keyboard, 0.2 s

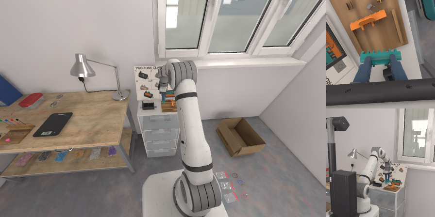R 6 569 709, -1 100 0, -20 0 -98, 35. Camera 1551, 0 70 71, 100 0 0

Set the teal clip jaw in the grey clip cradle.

> a13 r3 q13 x2
